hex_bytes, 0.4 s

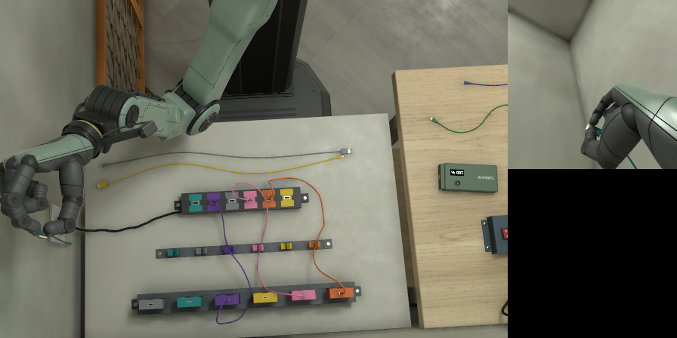R -286 748 59, -1 -9 -100, -56 -82 8, 1, tips 24 41 129, 25 67 131, 8 54 75, -14 52 67. Base. Camera 2269, 0 98 20, 100 0 0

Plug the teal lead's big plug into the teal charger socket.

8AE84E76E8A986C707FFF7F27D781C7F182F813800800800800800800800800800
